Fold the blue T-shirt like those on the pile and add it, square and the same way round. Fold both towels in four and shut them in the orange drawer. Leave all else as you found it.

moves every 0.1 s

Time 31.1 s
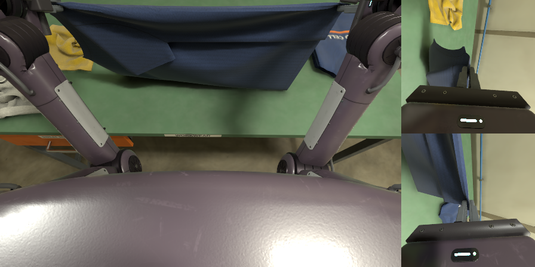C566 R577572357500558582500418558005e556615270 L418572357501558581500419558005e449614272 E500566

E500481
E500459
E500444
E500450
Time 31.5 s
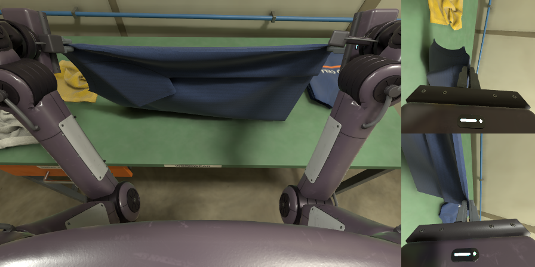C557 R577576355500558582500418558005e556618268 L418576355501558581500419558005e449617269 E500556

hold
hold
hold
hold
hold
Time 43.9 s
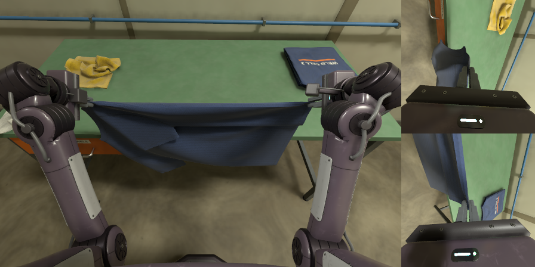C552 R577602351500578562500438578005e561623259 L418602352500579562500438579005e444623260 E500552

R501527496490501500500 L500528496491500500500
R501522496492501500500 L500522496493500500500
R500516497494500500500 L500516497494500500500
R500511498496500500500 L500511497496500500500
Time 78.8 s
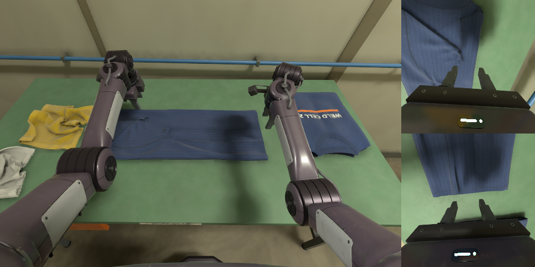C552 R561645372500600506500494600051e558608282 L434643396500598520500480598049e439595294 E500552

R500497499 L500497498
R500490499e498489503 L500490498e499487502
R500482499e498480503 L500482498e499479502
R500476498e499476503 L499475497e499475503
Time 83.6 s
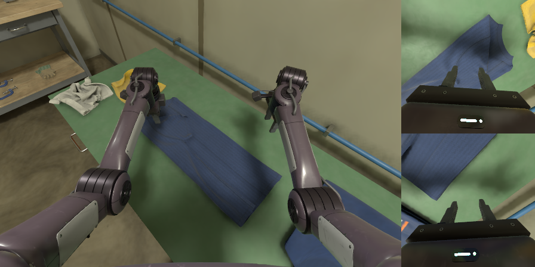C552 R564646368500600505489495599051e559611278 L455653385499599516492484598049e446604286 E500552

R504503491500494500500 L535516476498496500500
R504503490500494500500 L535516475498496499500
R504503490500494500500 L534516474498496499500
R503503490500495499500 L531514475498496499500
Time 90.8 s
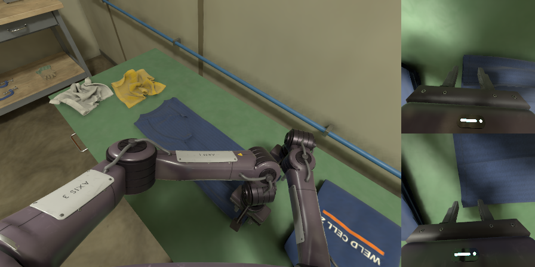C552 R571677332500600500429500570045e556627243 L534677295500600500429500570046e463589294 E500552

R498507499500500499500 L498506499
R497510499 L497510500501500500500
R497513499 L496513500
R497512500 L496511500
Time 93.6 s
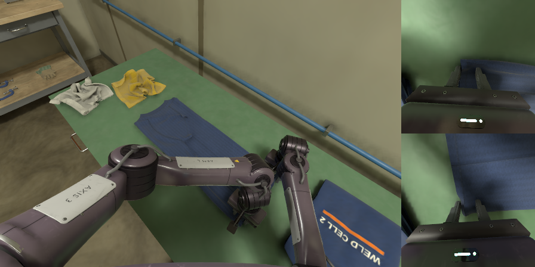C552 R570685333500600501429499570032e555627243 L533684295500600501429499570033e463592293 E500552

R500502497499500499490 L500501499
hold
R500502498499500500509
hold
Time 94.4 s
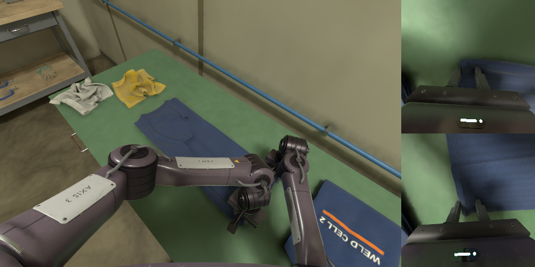C552 R570685333500600501429500570035e555627243 L533685296500600501429499570034e463592293 E500552

R499502499
hold
R500502498
R500502498499500500497
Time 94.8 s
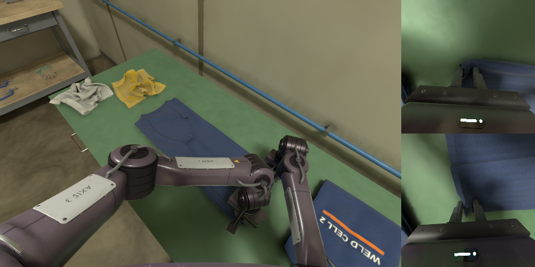C552 R570685333500600501429500570022e555627243 L533685296500600501429499570023e463592293 E500552

hold
hold
R500503497500500500490 L499502499499500500490
hold
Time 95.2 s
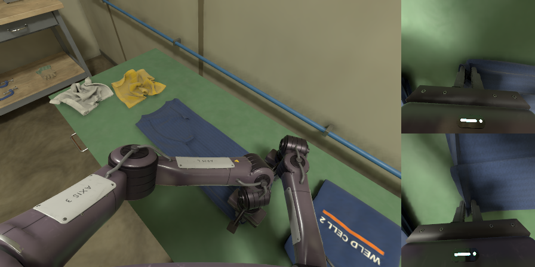C552 R570685333500600501429499570014e555627243 L533685296500600501429499570014e463592293 E500552

R500502497499500499497 L500501498500500500497
hold
R500503498499500500494 L500501498500500499494
R500503498499500500494 L499501499499499499494
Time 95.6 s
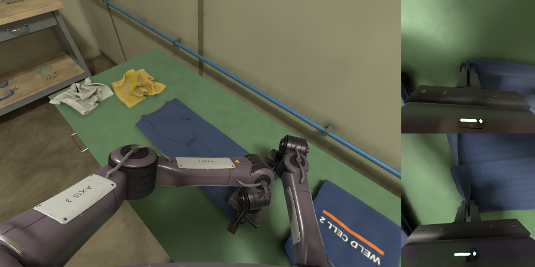C552 R570685333500600501429500570009e555627244 L533685295500600501429500570006e463592293 E500552

R499502498499500500495
L498502499500500500500
hold
R500503498 L499502499500500500490
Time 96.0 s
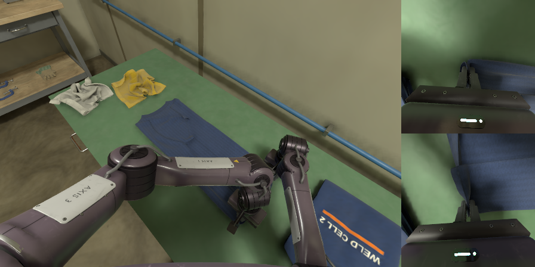C552 R570685333500600500429500570008e555627244 L533685295500600501429500570006e463592293 E500552

R500503498500500499500
hold
R500502498
hold
hold
R499503498
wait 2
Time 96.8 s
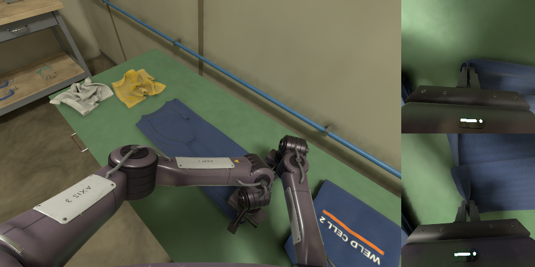C552 R570685333501600501429500570008e555627244 L533685296500600501429500570004e463592293 E500552

R498498499 L497497501
R497493500 L496492502
R496486503 L494486504
R493479505500500501500 L493480505e495487510
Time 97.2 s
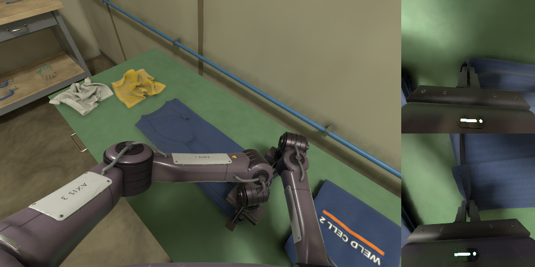C552 R568680334500600500429500570007e556627244 L531680297500600500428500570004e461591294 E500552

R490474507 L490475507500500501500e496476515
R488471509501500502500 L488471510501501502500e497469516
R487471512503500503500 L486471512503501504500e499467514
R485472513504500505500 L485472513504500505500e503465512
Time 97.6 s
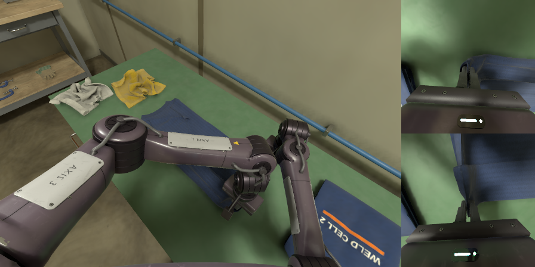C552 R563668339497600503429496570007e555626247 L526668302496600504429495570004e459579300 E500552

R484472514505500505500 L484473514505500505500e503462511
R483473515505500505500 L483473514505500505500e503460509
R482474515505500505500 L482474515505500505500e503463506
R482475516505501505500 L482475516504500505500e501464504
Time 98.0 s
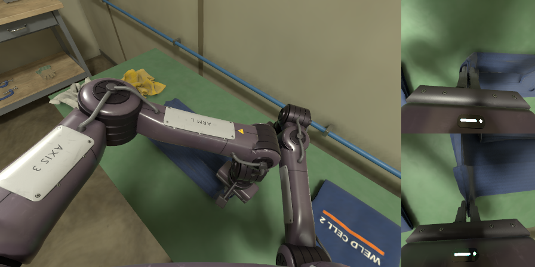C552 R557658345490599509429486569007e550625253 L520658308490599510430486570004e459562304 E500552

R482476517505501504500e494498510 L481476516504500504500e500462502
R482477517504500504500e491493517 L481477517504500504500e500462500
R483479515503499504500 L483480515503500504500e501467498
R485484512503500503500 L486485512503500503500e502475497
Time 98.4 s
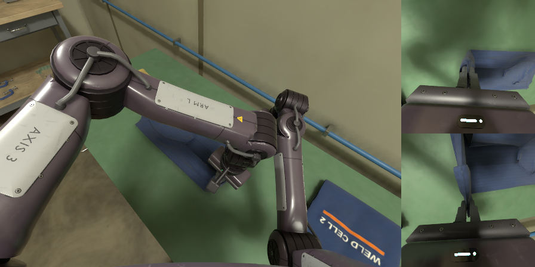C552 R549648353483597515431477568007e546623259 L512647316483597516431477569004e459545304 E500552

R489489509503500502500 L489489508503500502500e500485498
R492492506 L492491506502500502500
R496495502501500501500
R498498500
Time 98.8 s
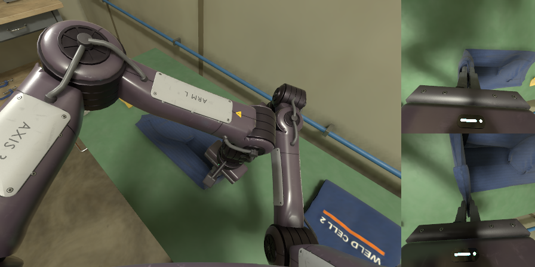C552 R546645356481597518431474568007e545621261 L509644318481597518431474568004e459541304 E500552

L499500499
R499499499
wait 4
B501501500
B505505500
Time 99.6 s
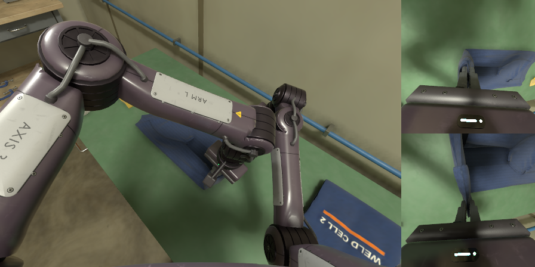C552 R546645356481597518431474568007e544621261 L509644319481597518432474568004e459541304 E500552

B512512500
B519520500
B526527500
L496500501 B532533500
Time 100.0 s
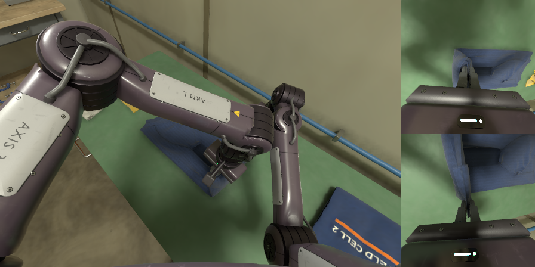C552 R545645357481597518431474568007e546621261 L508645319481596518432474568004e459541303 E500552

B538538500
B541542500
B543544499
B545546499
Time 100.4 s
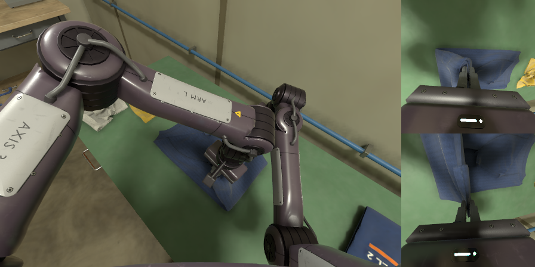C552 R546645356481597518431474568007e547621259 L509644319481597518431474568004e461541301 E500552

B546547500
B546547500
B543545500
B540541500
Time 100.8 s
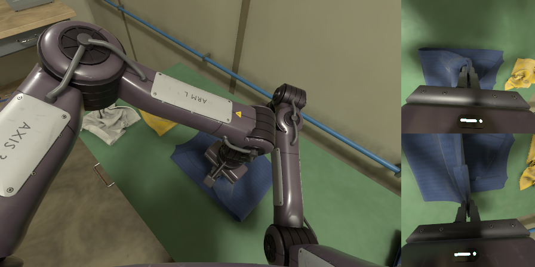C552 R546645355481597517431475568007e548621258 L509645318481597518431474568004e462541301 E500552

B536537500
B532532500
B526526500
B518518500
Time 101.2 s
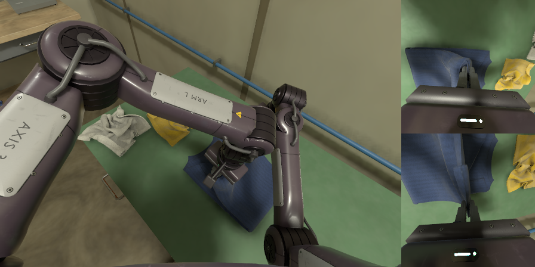C552 R547645355482597517431475568007e547621259 L510644318481597518431474568004e461540302 E500552

B511511500
B505505500
hold
hold
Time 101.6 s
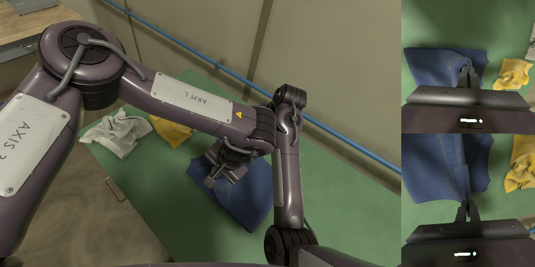C552 R546645355481597518431474568007e545622261 L509644318481597518432474568004e459541304 E500552

hold
hold
hold
hold
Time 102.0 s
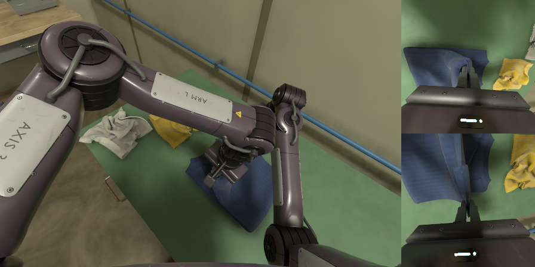C552 R546645356481597518431474568007e545621261 L509644318481597518431474568004e459541304 E500552

hold
hold
hold
hold
hold
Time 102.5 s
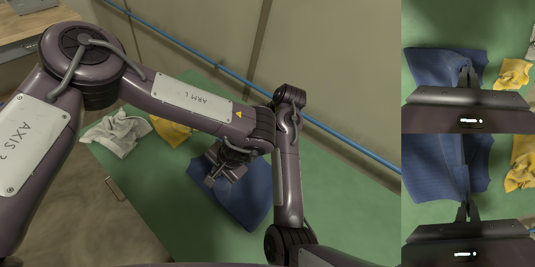C552 R546645356481597518431474568007e545621261 L509644318481597518432474568004e459541304 E500552

hold
R498502501500500499500 L497503501500500499500
R496506502499500499500 L496506503499500499500
R495510504499500498500 L494510505498500498500
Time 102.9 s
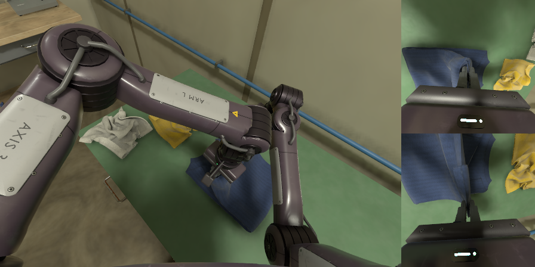C552 R545647357482597516431476568007e545621262 L508646320482597517431476569004e458542304 E500552

R494513506498500497500 L493514507498500497500
R493517508497501497500 L491518509497500497500
R492519509497501497500 L491521509497500496500
R491521509497500496500 L490522510497500496500
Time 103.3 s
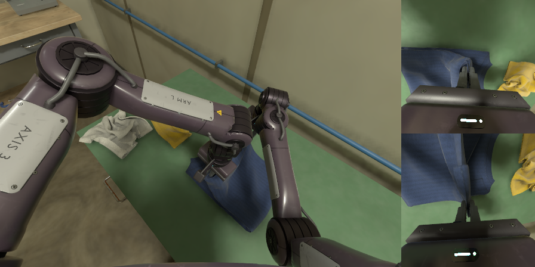C552 R543655361487599512430483570007e546620265 L505655324487598512430482569004e453546306 E500552

R491521509497500496500 L490522510497500496500
R491521509498500496500 L490522510497500496500
R491521509498500497500 L489522510497500496500e491513501
R491521508497500497500 L489521510497500496500e492512501
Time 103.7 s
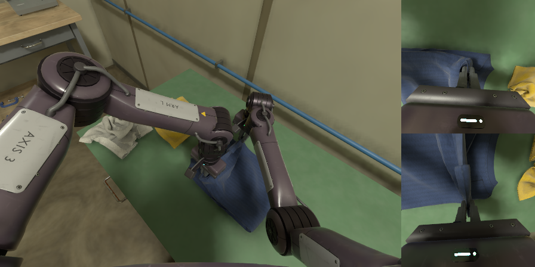C552 R539665365493599507429490570007e547617270 L501666329493599507429490570004e448553307 E500552

R490521508497500497500 L489521510497500496500e493514501
R490522508498500497500 L489522509497500497500
R490521508498500497500 L489521508497500497500
R492518506498500497500 L491519507497500497500
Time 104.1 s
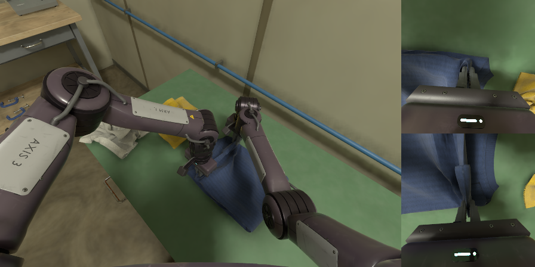C552 R535676369498600503429496570007e545612277 L496676333498600502429497571004e445559306 E500552

R493515505498500498500 L493516505498500498500
R495511503498500498500 L495511503499500498500
R497507502 L496507502
R498503500 L498504500
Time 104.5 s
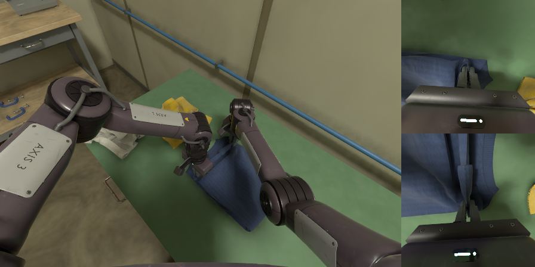C552 R533681371500600500429500570007e543607282 L494681335500600501429500571004e444563306 E500552

L499501499
hold
hold
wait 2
R501499498
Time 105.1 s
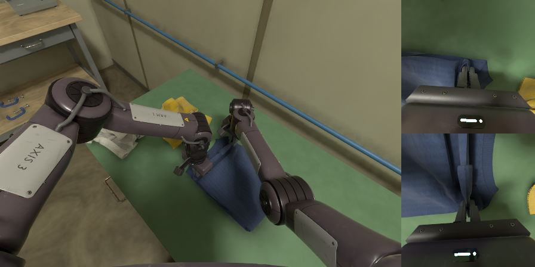C552 R533681371500600500429500570007e543607283 L494681335500600501429499571004e444563306 E500552

hold
hold
hold
R498499500 L499498500499500500500
R495498502 L497498502
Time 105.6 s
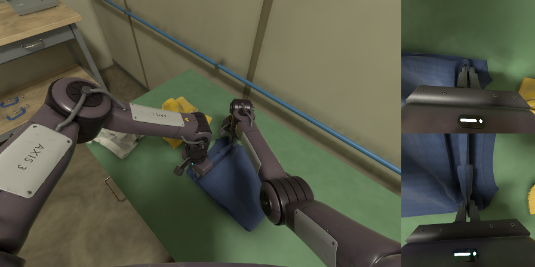C552 R533681371500600500429500570007e543607283 L494680335500600500429500571004e444563306 E500552

R495497503 L496498503499500500500
R496498502499500500537 L496499503499500500540
L497499501
R499499498 L499500499
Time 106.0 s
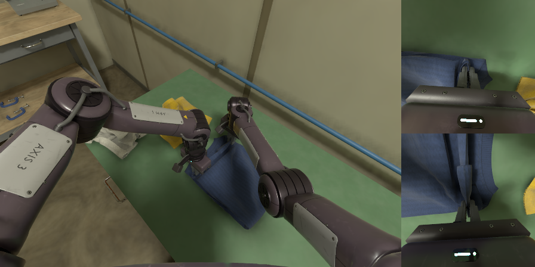C552 R531680373500600499429500570007e542604285 L493680337500600499429501571004e444563306 E500552

hold
hold
hold
hold
